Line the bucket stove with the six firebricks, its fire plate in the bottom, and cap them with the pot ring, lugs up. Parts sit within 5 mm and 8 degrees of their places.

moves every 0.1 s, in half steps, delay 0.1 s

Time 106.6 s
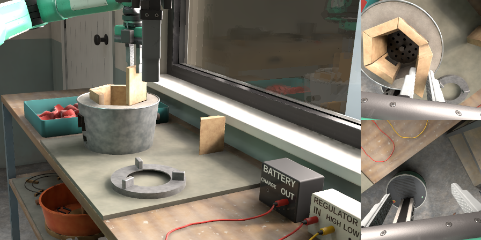C516 R491529409500600500509500400110e422468348 L469568600501600501586499449019e383528636

L499532496
L500538498
L500544498
L500546498
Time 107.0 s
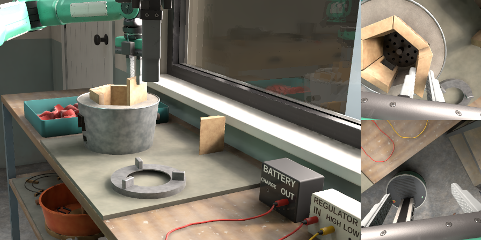C516 R491530409500600500509500400110e422468348 L469577599501600500586499449019e383530636

L500542498
L498532498
L498520498
L498512498
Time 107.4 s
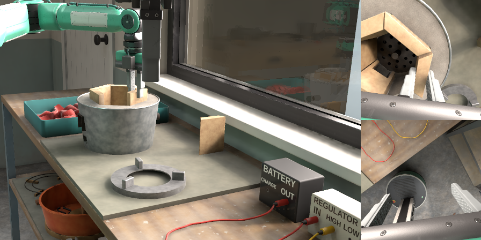C516 R491530409500600499509500400110e422468348 L469585600501600500586499449019e382531636

hold
hold
L497500496500500500519
hold
hold
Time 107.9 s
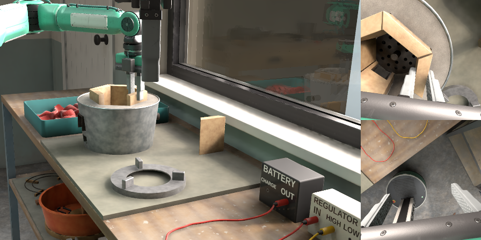C516 R491530409500600500509500400110e422468348 L469586599501600500586499449036e382531636

hold
L498496498
L498486498
L500474500500500500505e505486497
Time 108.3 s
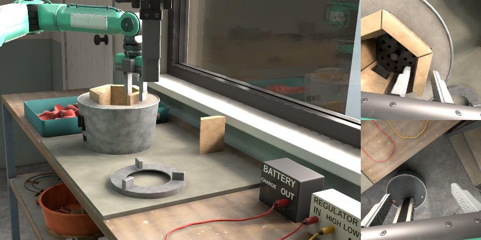C516 R491530409500600500509500400110e422468348 L469586599501600500586499449038e382531636

L506458499500502500500
L516450497502506500500
L538464494500512500500
L562482494500516500500
